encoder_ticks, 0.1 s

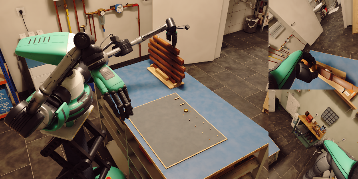R joints 151 50 -96 80 -92 113 -130, 432 -322 593, 0 0 -100, 88 -48 0, 96, tips 15 -12 123, 21 106 124, 4 106 125, -13 107 122, -28 104 102. L joints 82 68 -45 59 28 -104 66, 447 703 319, 2 2 -100, 10 -99 -2, 23, tips 15 -29 124, 24 -68 125, 6 -66 126, -10 -40 66, -21 -40 60. Torso joints 310. Base. Camera 691 -889 1096, -27 77 -58, 95 30 -5
3766,2615,954,2963,1002,3331,571,96,15,-12,123,21,106,124,4,106,125,-13,107,122,-28,104,102,2979,2821,1541,2719,2370,870,2801,23,15,-29,124,24,-68,125,6,-66,126,-10,-40,66,-21,-40,60,310,0,0,2048

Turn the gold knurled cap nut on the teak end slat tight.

3767,2616,955,2965,1003,3333,573,96,15,-12,123,21,106,124,4,106,125,-13,107,122,-28,104,102,2928,2882,1567,2785,2459,936,2695,5,16,-36,123,24,-65,125,6,-64,124,-10,-41,64,-21,-39,58,311,0,0,2048
